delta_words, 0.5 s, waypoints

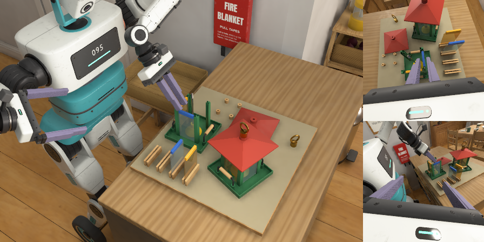R -347 733 782, 71 41 57, 46 33 -82, 128. L -43 838 909, 48 82 -31, -54 0 -84, 20. Base. Camera 1878, -3 71 70, 100 5 0

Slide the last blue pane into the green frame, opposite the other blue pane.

R right 0 L left 11 up 25 near 14 cw 13 open 3 B500500500
